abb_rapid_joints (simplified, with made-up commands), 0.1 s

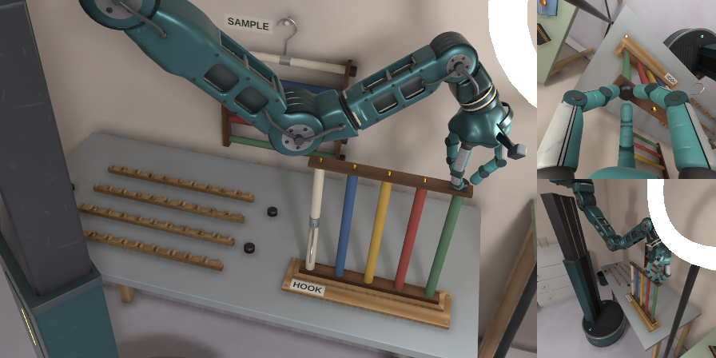R joints 30 39 82 -8 -83 -168, 551 -291 1076, 0 0 -100, -73 69 0, 23, tips 0 -20 153, 17 10 152, -17 10 153. Torso joints 806. Base. Camera -232 -743 1759, 46 61 -64, 81 -59 2
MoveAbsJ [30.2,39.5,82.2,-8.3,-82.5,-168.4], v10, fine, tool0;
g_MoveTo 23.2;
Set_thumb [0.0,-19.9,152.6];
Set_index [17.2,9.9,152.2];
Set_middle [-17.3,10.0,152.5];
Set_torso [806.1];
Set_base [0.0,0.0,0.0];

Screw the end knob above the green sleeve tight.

MoveAbsJ [30.1,38.9,81.7,-8.5,-81.5,-168.2], v50, fine, tool0;
g_MoveTo 14.2;
Set_thumb [0.0,-14.9,152.6];
Set_index [13.8,8.3,152.1];
Set_middle [-13.3,7.0,152.5];
Set_base [-0.1,0.0,0.0];
